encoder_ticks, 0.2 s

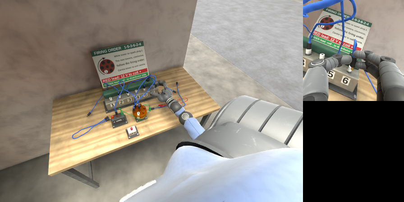R joints -19 18 18 109 -6 -1 96, 698 -548 184, 99 -10 2, -10 -96 28, 5, tips 0 -15 159, 15 9 160, -15 15 160. Torso joints 938. Base. Head -38 50. Camera 112 -56 899, 51 -40 -77, -62 -78 0
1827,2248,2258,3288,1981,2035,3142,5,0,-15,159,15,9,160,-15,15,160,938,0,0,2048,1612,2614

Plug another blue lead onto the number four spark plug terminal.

1847,2216,2232,3297,1972,2012,3169,0,0,-2,151,15,-1,154,-15,2,154,938,0,0,2048,1612,2614
